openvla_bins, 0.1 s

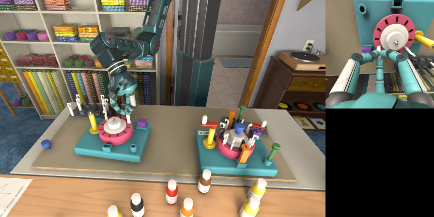R -139 8 673, -1 81 58, -79 -36 49, 2, tips 0 -9 152, 8 5 152, -8 5 152. Base. Camera 559, 0 -80 -59

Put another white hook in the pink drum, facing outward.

128 131 131 128 128 128 0 128 128 128 128 128 128 128 128 128 128 128 128
